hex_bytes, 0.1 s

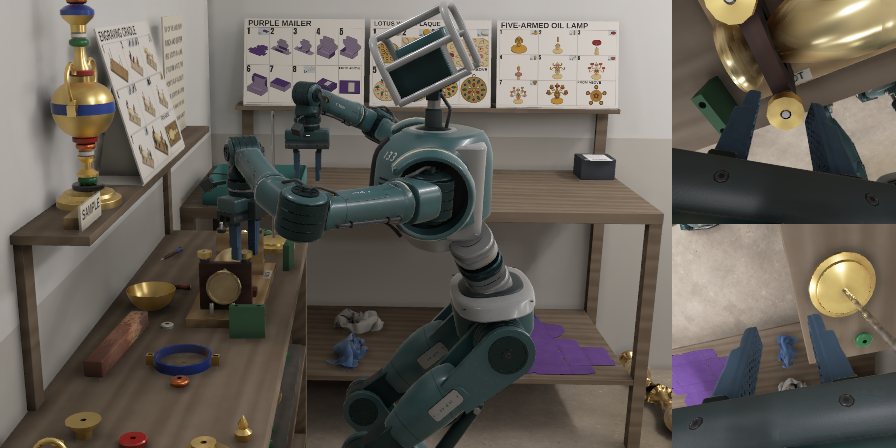R -69 466 2257, 1 100 1, -100 1 3, 40. L -183 525 1769, 0 100 0, 60 0 80, 40. Base. Camera 1420, 0 25 97, 100 -1 0

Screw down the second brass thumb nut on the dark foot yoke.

800800800800800800A2B8008008007FF80258CA3F800800800
